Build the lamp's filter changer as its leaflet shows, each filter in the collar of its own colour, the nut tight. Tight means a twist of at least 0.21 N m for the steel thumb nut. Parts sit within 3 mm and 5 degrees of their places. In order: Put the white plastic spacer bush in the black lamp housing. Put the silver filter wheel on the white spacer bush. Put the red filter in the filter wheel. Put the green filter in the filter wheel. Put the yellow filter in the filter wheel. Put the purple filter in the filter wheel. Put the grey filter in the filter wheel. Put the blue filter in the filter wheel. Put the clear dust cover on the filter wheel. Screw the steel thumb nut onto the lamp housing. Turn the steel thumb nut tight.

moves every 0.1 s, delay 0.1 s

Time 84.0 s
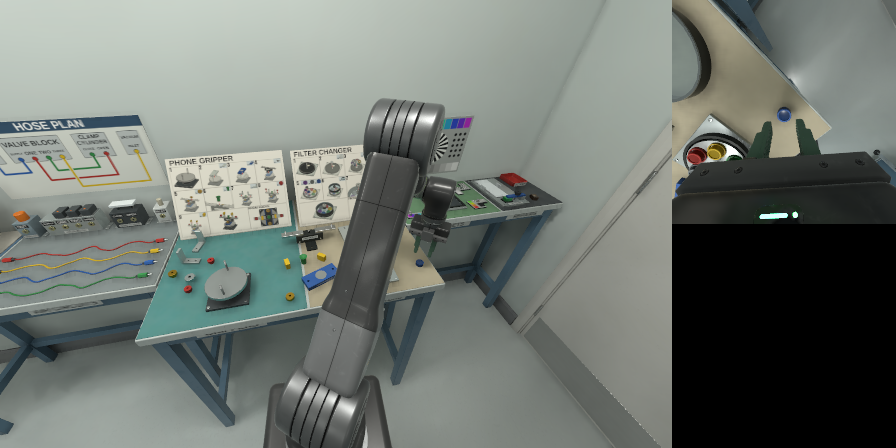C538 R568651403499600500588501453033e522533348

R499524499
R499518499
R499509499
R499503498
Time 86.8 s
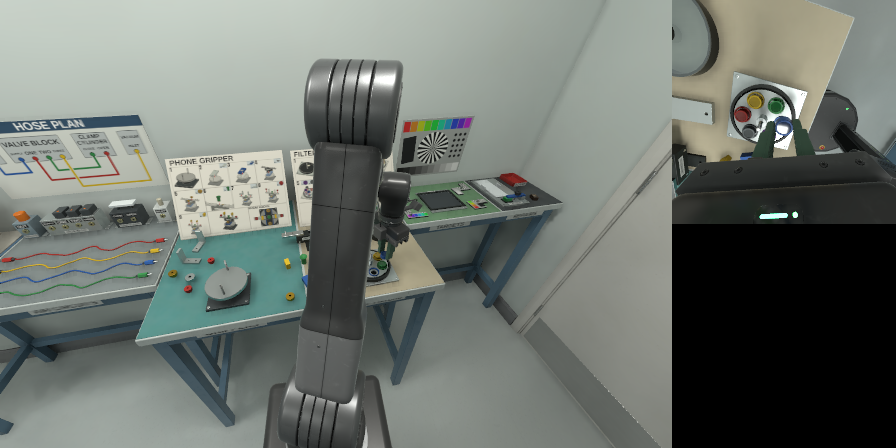C538 R530641390500600500548500412024e500519330

R492519497500510500500
R498510499500506500500
hold
hold
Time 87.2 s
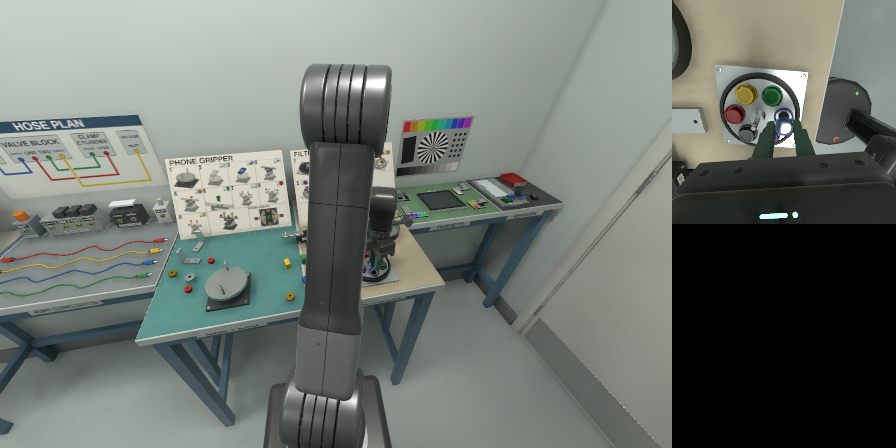C538 R526647389500600500536500407024e499520333

hold
R500500499
R500503499
R500509499
R500512500
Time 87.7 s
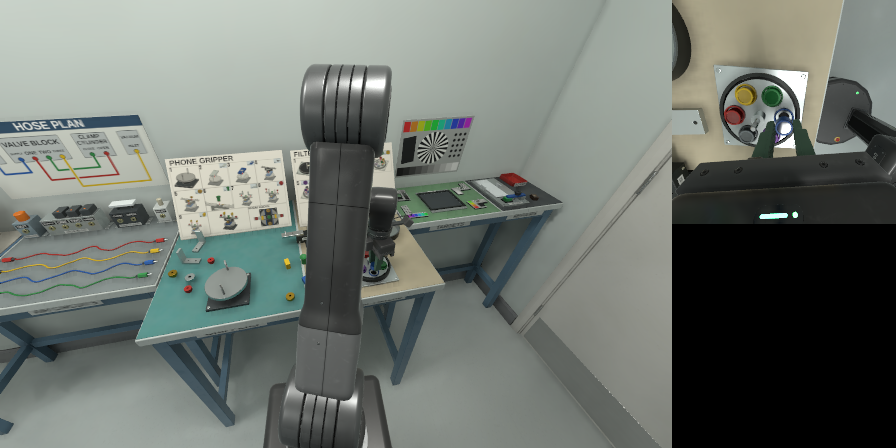C538 R526648389500600500536500407024e500521335

R500511500
R500507499
R500504499
R500502499
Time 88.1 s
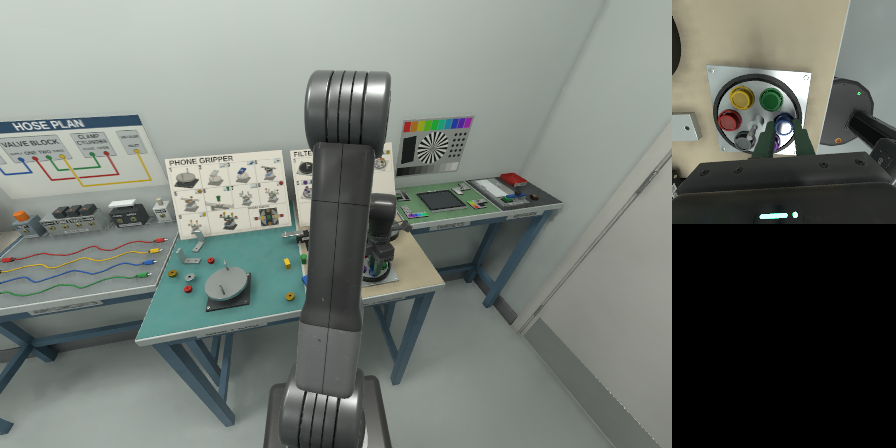C538 R526653389500600500536499407024e500522337

hold
R499500499
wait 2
R500499499500500500510
R500499499500500500509
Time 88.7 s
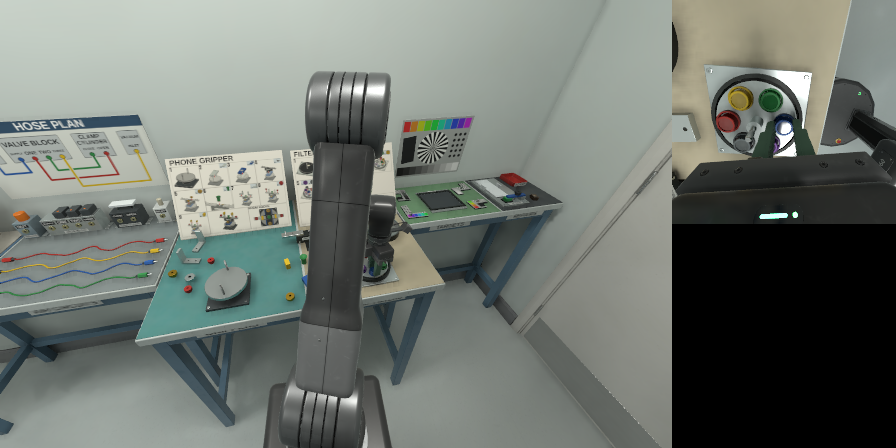C538 R526653389500600500536500407024e500522338

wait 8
R500500499
hold
hold
hold
R500484499501496500500
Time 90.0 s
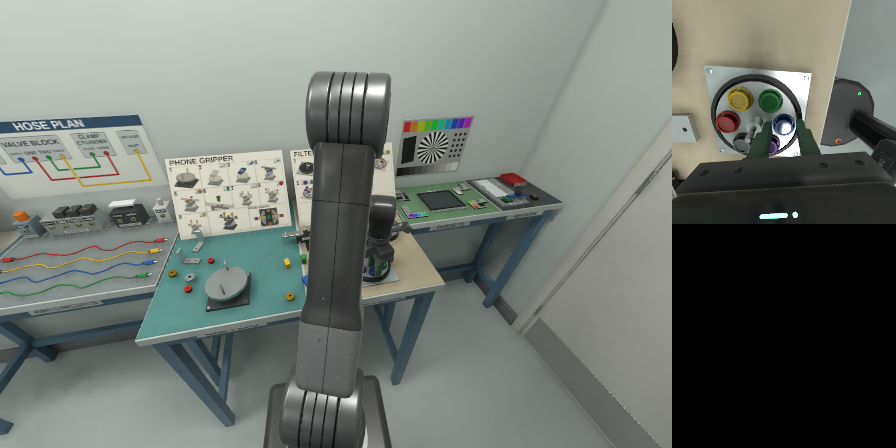C538 R527653389500600500536499407033e500522338

R500468500501491500500
R501456502500487500500
R502456508499484500500
R506467524500483500500
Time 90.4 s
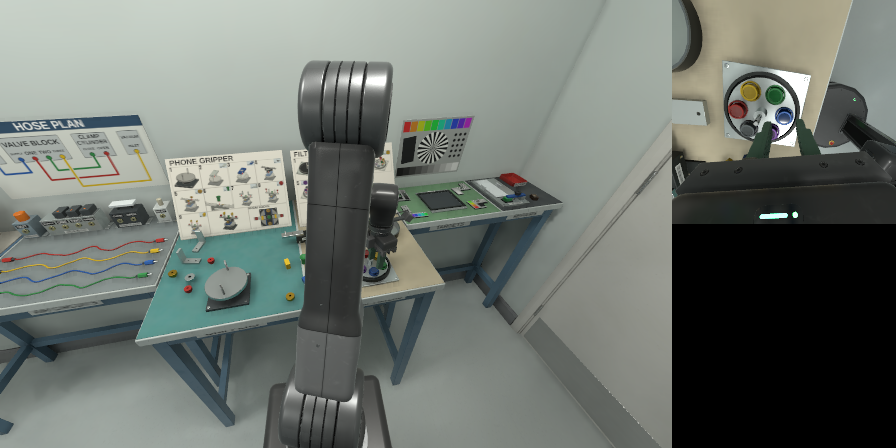C538 R527639390500600500549500413033e499517328

R510481539500483500500
R512493548499482500500
R512498550500482500500
R512500549500483500500
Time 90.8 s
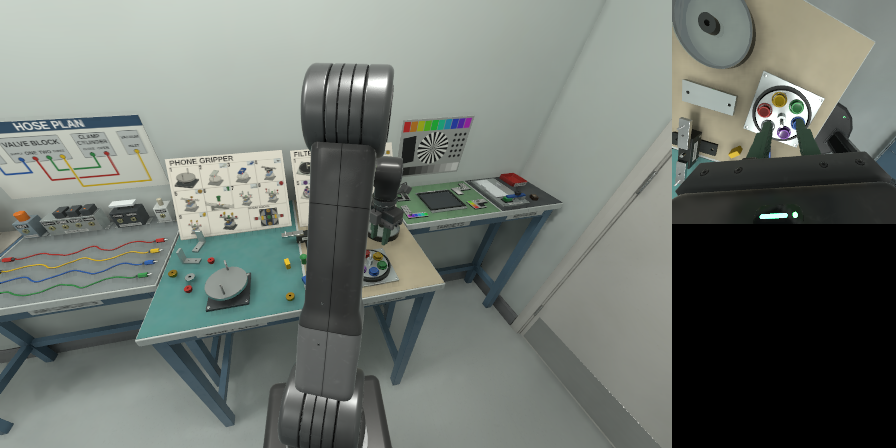C538 R531632407500600500571500429033e501523339

R513499548500483500500
R513500548501483500500
R512500548501483500500
R511502548501482500500
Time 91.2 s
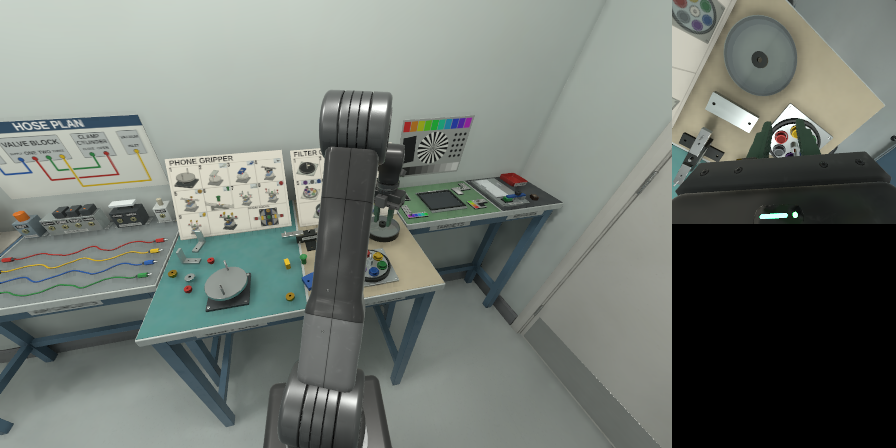C538 R537632429500600500586500450033e505534354

R511506546500482500500
R509516536500483500500
R506525524501484500500
R502525511501486500500
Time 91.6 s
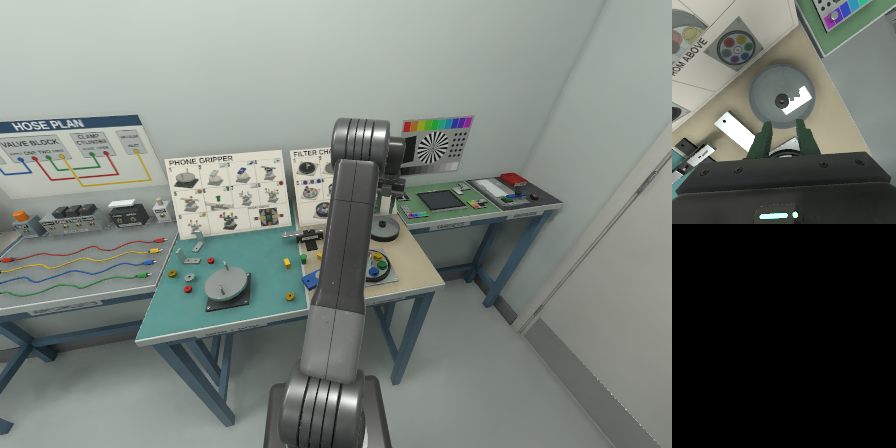C538 R541638446500600499597500474033e508547367

R500519502501490500500
R499510499501495500500
hold
hold
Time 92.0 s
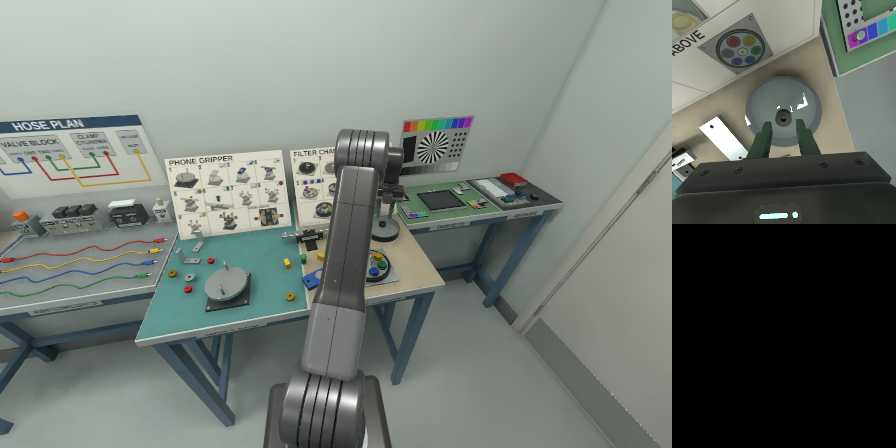C538 R542645448500600500599500486033e509550370

hold
hold
hold
R499498499
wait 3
